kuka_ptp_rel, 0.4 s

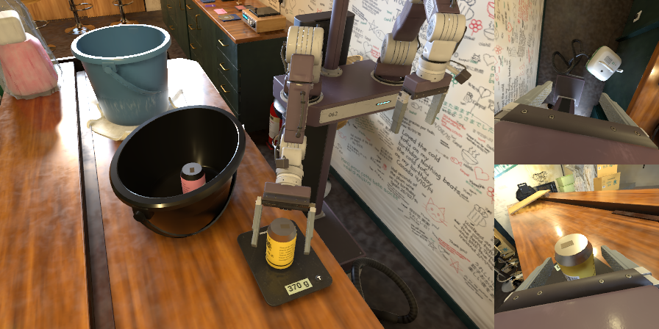R joints 32 50 111 -1 -46 0, 561 -505 1058, 77 -48 -42, -53 -85 0, 110. L joints -32 26 79 0 75 32, 407 -32 1186, 0 0 -100, 0 -100 0, 110. Torso joints 772. Camera 1029 -774 1734, -72 29 -63, 37 93 0

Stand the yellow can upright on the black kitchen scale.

R: PTP_REL {A1 -0.58, A2 -11.31, A3 9.47, A4 1.87, A5 5.63, A6 -1.48}
L: PTP_REL {A1 0.04, A2 -0.24, A3 0.34, A4 0.01, A5 -0.15, A6 -0.04}
